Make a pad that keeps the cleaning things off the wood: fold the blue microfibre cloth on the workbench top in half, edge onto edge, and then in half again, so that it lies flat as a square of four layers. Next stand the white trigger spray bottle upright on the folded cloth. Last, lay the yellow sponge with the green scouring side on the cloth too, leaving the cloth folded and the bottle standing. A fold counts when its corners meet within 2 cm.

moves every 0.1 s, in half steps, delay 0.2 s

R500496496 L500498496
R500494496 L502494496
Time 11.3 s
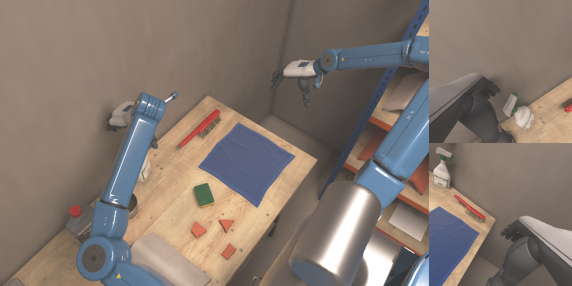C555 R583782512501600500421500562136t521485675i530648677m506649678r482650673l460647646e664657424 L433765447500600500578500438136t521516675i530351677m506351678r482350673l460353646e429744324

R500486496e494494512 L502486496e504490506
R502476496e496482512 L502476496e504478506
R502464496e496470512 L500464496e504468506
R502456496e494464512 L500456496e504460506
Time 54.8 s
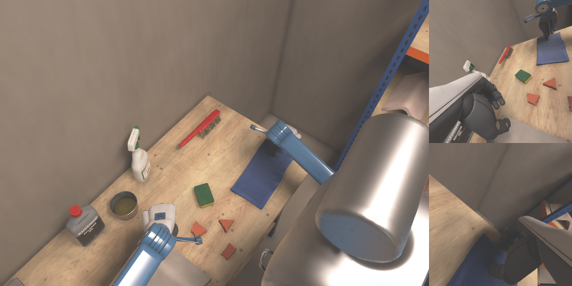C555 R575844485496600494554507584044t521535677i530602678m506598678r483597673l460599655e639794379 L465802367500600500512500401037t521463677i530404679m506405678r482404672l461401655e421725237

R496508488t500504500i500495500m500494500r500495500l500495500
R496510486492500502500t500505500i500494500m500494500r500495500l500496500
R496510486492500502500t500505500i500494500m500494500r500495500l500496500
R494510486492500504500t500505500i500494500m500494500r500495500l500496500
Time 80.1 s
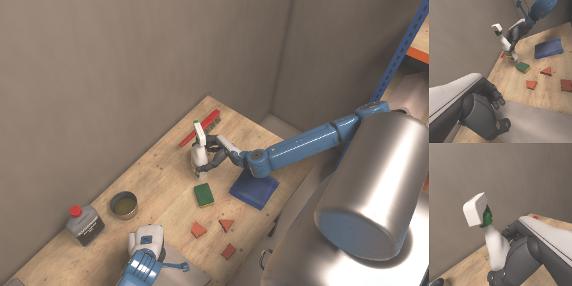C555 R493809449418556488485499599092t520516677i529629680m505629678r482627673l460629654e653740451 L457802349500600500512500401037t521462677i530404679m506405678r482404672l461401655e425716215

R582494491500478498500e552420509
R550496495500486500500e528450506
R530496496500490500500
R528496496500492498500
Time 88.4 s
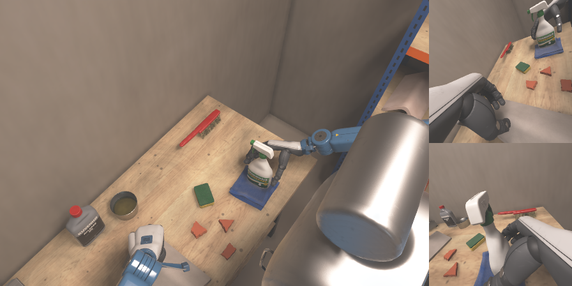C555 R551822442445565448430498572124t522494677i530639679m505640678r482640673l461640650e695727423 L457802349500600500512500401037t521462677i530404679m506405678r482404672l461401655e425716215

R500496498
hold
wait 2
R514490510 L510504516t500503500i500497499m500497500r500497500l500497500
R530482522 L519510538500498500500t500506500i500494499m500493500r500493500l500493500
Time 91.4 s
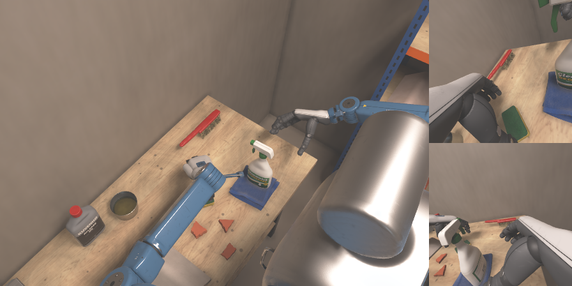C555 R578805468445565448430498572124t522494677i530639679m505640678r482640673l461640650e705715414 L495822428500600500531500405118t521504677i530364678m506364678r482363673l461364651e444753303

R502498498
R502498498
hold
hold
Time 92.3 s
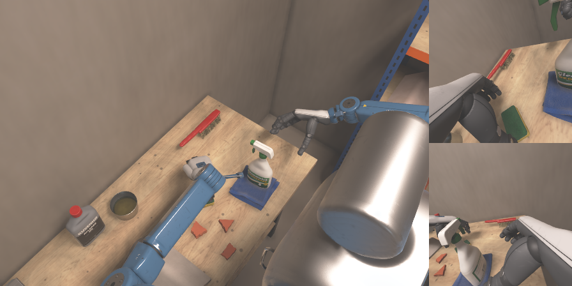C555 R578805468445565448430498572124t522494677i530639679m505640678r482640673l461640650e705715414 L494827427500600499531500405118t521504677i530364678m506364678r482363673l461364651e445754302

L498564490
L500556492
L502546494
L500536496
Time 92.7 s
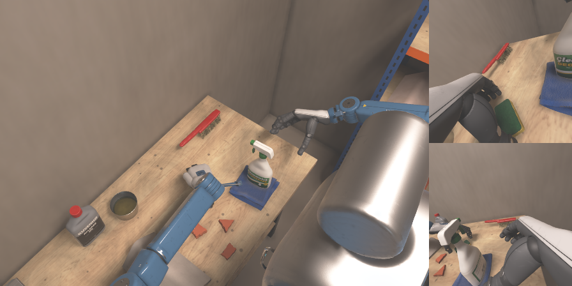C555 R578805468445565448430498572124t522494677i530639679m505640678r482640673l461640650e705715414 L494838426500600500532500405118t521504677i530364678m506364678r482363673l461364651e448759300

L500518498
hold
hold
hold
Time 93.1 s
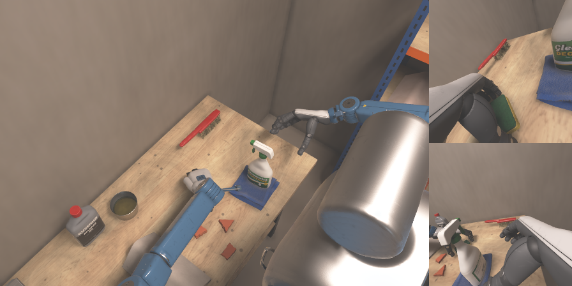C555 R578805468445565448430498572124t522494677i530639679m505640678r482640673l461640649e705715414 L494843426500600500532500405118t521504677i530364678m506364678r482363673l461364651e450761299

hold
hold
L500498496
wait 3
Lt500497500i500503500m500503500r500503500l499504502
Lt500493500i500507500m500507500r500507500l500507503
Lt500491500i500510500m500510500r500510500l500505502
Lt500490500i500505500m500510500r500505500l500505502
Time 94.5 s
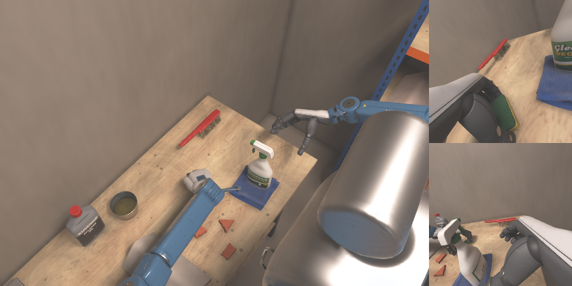C555 R578805468445565448430498572124t522494677i530639679m505640678r482640673l461640649e705715414 L494843426500600500532500405094t521492677i530376678m506376678r482375673l461373655e450761299

Lt501484499i500508500m500505499r500505500l500504500
Lt501487499m500506499r500504500l500503500
Lt500492500i500506500m500506500r500505500l500505500
Lt500496500i500505500m500506500r500506500l500506500
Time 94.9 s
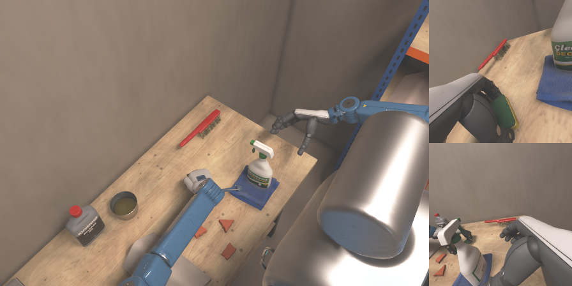C555 R578805468445565448430498572124t522494677i530639679m505640678r482640673l461640649e705715414 L494843426500600500532500405080t522482676i530381678m506380677r482381673l461379655e450761299

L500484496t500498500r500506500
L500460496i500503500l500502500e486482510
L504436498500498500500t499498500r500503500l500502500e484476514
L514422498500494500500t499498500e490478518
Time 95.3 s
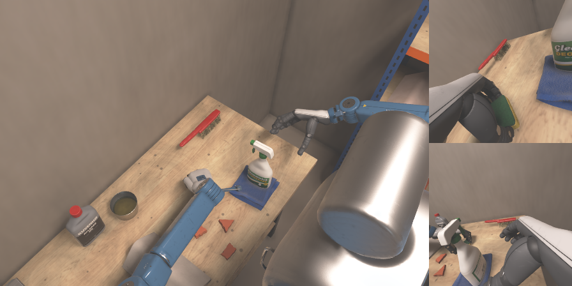C555 R578805468445565448430498572124t522494677i530639679m505640678r482640673l461640649e705715414 L494840426500600500532500405079t522484677i530383678m506383678r482388673l461385655e448760299

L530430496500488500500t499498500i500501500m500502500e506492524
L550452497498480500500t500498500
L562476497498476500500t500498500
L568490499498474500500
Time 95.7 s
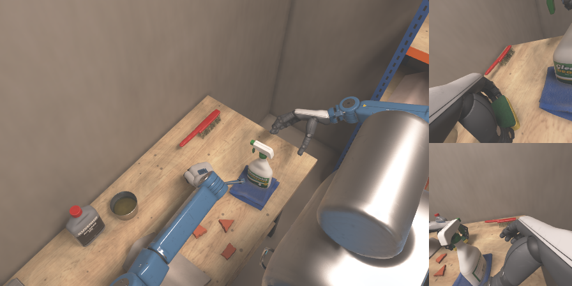C555 R578805468445565448430498572124t522494677i530639679m505640678r482640673l461640650e705715414 L498828426500600501538501407081t521485677i530383678m506384678r482389673l461387655e449759302

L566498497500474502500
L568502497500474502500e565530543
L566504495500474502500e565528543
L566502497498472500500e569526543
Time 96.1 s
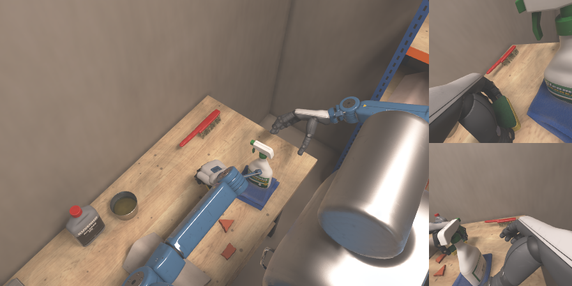C555 R578805468445565448430498572124t522494677i530639679m505640678r482640673l461640650e705715414 L511826426500600501554501416082t522486677i530383678m506384678r482389673l461387655e460766308

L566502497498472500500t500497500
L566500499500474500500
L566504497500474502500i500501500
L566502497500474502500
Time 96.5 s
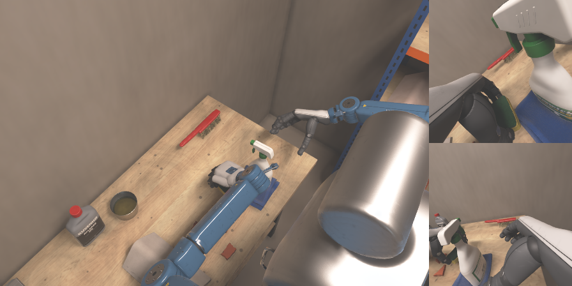C555 R578805468445565448430498572124t522494677i530639679m505640678r482640673l461640649e705715414 L525827426500600500571500430082t522486677i530383678m506384678r482389673l461387655e474771315

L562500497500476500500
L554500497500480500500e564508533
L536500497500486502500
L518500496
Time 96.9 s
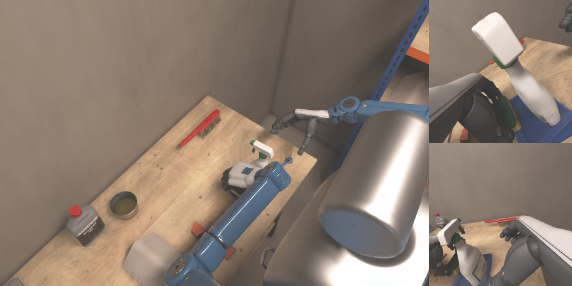C555 R578805468445565448430498572124t522494677i530639679m505640678r482640673l461640649e705715414 L538828426500600501582500443082t522486677i530383678m506384678r482389673l461387655e488775321

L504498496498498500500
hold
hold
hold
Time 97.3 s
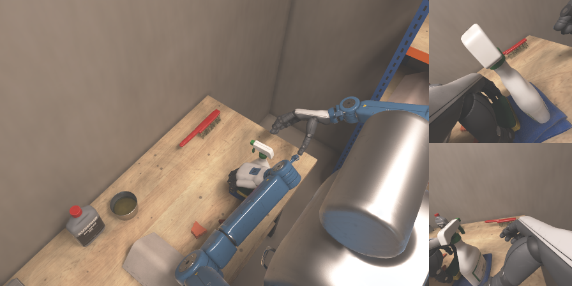C555 R578805468445565448430498572124t522494677i530639679m505640678r482640673l461640649e705715415 L540828426500600500584500446082t522486677i530383678m506384678r482389673l461387655e491775322

L504512504
L508526508
L510534510
L508530510
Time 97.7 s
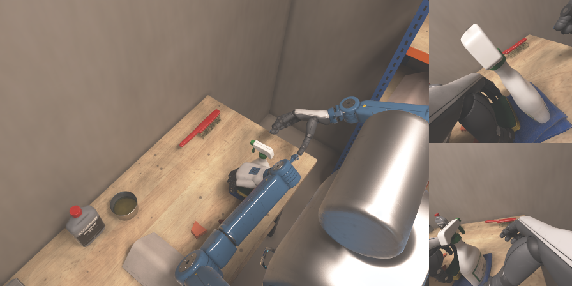C555 R578805468445565448430498572124t522494677i530639679m505640678r482640673l461640649e705715414 L540831427500600499584500446082t522486677i530383678m506384678r482389673l461387655e493776323

L504526506
L502520502
L502510498
hold
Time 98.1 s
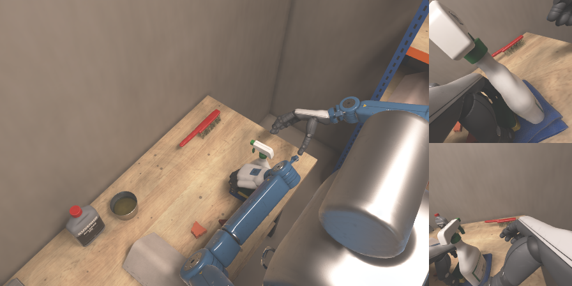C555 R578805468445565448430498572124t522494677i530639679m505640678r482640673l461640650e705715414 L542836429500600499584500446082t522486677i530383678m506384678r482389673l461387655e496777323

hold
hold
Lt500499500i500499500m500499500r500499500l500498500
Lt500505500i500493500m500492500r500490501l500489500
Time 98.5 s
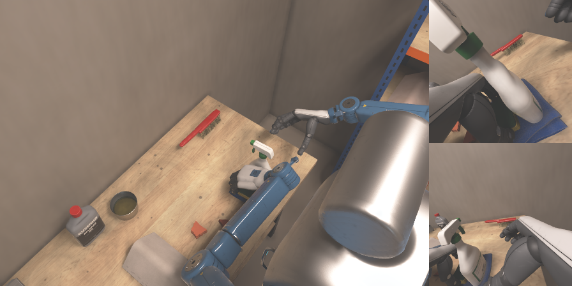C555 R578805468445565448430498572124t522494677i530639679m505640678r482640673l461640649e705715414 L542837429500600500584500446082t522487677i530383678m506384678r482389673l461387655e496777323

Lt500512500i500486500m500485500r500480500l500484498
Lt500512500i500486500m500485500r500480499l500485497
Lt500509500r500488499
Ll500496499
Ll500497499
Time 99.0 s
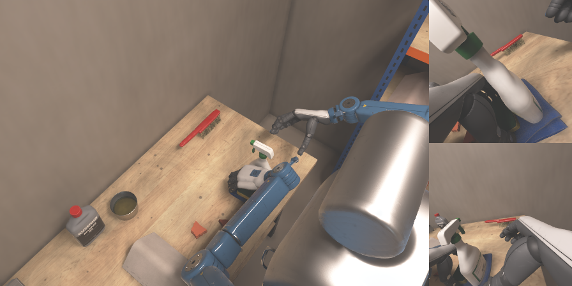C555 R578805468445565448430498572124t522494677i530639679m505640678r482640673l461640649e705715414 L542837429500600500584500446110t522499677i530367678m506367678r482367673l461368653e496777323

hold
L500486496
L496466490e490490508
L492446484e480488508
L488436478e478490504
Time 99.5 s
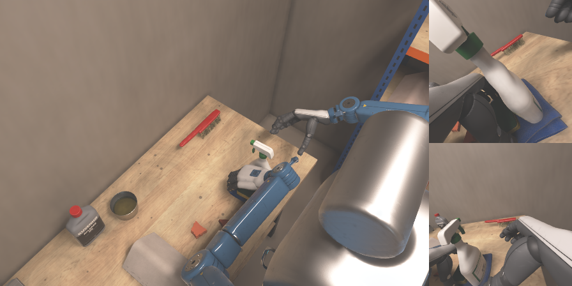C555 R578805468445565448430498572124t522494677i530639679m505640678r482640673l461640650e705715414 L541834428500600500584500446115t522502677i530366678m506366678r482365673l461364652e495776323

L484434468e474494496
L477432452e464494485
L469436436e456498473
L463440425e453500465
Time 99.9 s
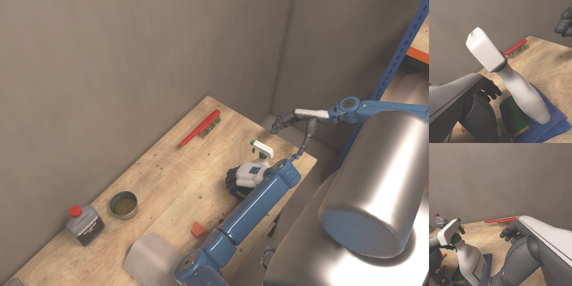C555 R578805468445565448430498572124t522494677i530639679m505640678r482640673l461640650e705715414 L538822422500600501584501446115t522502677i530366678m506366678r482365673l461364652e488775321

L465450429e456500467
L473462446498500500500e468498478
L481470458e478496486
L485472466e468482498
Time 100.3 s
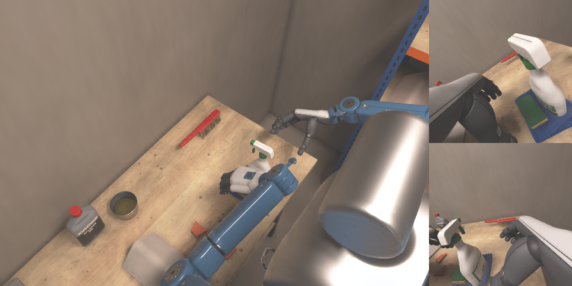C555 R578805468445565448430498572124t522494677i530639679m505640678r482640673l461640649e705715414 L532812410500600501584501446115t522502677i530366678m506366678r482365673l461364652e478775313

L484474468e436444525
L484476468e411410549
L480476468e415406549
L486482476e450440531
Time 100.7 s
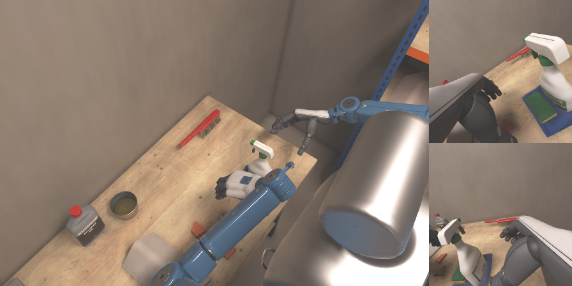C555 R578805468445565448430498572124t522494677i530639679m505640678r482640673l461640649e705715414 L529807404500600501584501446115t522502677i530366678m506366678r482365673l461364652e466766316

Le484474516
hold
hold
hold
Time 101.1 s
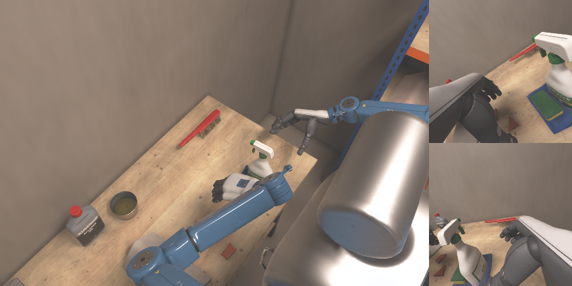C555 R578805468445565448430498571124t522494677i530639679m505640678r482640673l461640649e705715414 L526805400500600501584500446115t522502677i530366678m506366678r482365673l461364652e460758319

L500498496
hold
hold
hold
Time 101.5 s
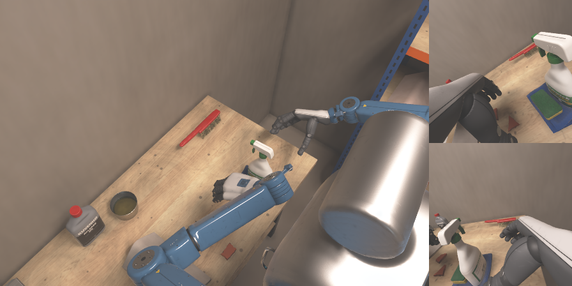C555 R578805468445565448430498572124t522494677i530639679m505640678r482640673l461640650e705715414 L527805400500600500584500446115t522502677i530366678m506366678r482365673l461364652e460758319

hold
hold
hold
hold
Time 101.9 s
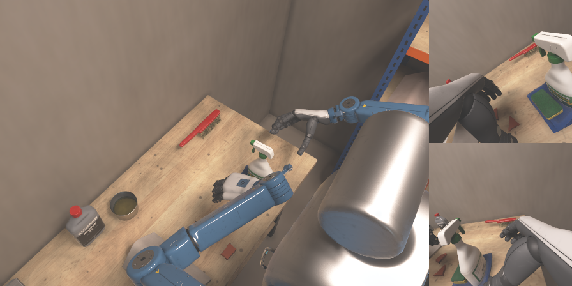C555 R578805468445565448430498572124t522494677i530639679m505640678r482640673l461640649e705715414 L527805400500600500584500446115t522502677i530366678m506366678r482365673l461364652e460758319

hold
hold
hold
hold
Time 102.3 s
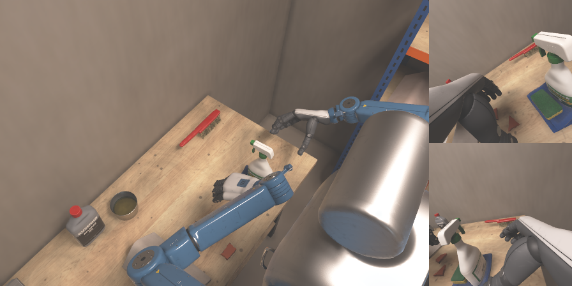C555 R578805468445565448430498572124t522494677i530639679m505640678r482640673l461640650e705715414 L527805400500600500584500446115t522502677i530366678m506366678r482365673l461364652e460758319

done
